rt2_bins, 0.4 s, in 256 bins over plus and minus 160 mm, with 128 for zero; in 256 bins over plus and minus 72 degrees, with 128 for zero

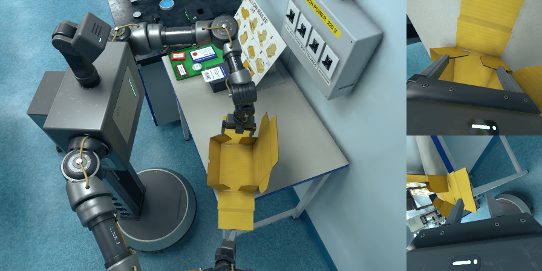R 511 -333 916, 19 74 -64, 1 -66 -75, 50. L 508 100 975, -10 0 -100, 100 1 -10, 109. Base. Camera 484 -594 2121, -9 51 -86, 99 9 -5

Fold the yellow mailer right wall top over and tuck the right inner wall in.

0 127 140 76 144 128 128 139 128 128 128 128 128 128 0 128 128 128
